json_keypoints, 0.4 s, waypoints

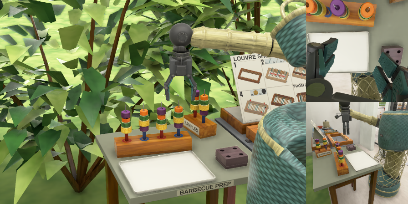R 712 109 260, 1 0 -100, -33 -94 -1, 80. Camera -918 760 891, 89 -30 -35, -32 -95 -1
{"arm": {"points": [711.7, 108.3, 380.0, 729.0, 156.0, 260.3, 695.7, 61.4, 259.8]}}

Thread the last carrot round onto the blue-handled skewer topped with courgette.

{"arm": {"points": [695.1, 115.5, 383.8, 711.4, 163.0, 263.8, 678.0, 68.4, 263.8]}}
